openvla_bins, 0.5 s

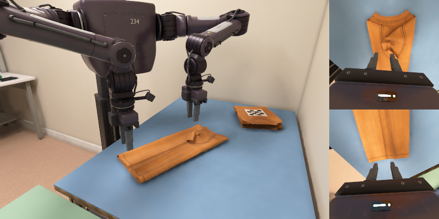R -122 108 645, 1 93 37, 52 32 -79, 36. L 116 29 828, 1 93 37, 46 33 -82, 34. Base. Camera 431, 0 -93 -37

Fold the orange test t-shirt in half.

122 131 138 135 186 152 84 140 136 117 128 191 154 73 128 128 128
